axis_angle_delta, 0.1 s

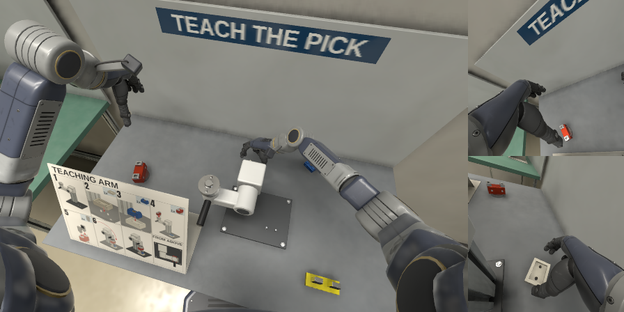R 544 -70 66, -20 22 -95, 75 66 0, 81, tips 15 -1 124, 24 95 126, 6 95 125, -10 40 66, -21 39 60. L 514 255 396, 0 0 -100, -100 0 0, 96, tips 15 12 123, 21 -106 124, 4 -106 125, -13 -107 122, -28 -104 102. Base. Head 0 57. Camera 105 1 789, 54 0 -84, 0 -100 0

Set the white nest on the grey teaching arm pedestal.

right position: 0.0 0.3 -0.6; rotation: 0.43 0.05 0.90 1.1; gripper: 8.0; thumb: 0.0 0.1 0.0; index: 0.0 0.0 0.0; middle: 0.0 0.0 0.0; ring: 0.0 0.0 0.1; little: 0.1 0.0 0.0
left position: 0.0 0.0 0.0
base: 0.0 0.0 0.0
head: 0.0 -0.1
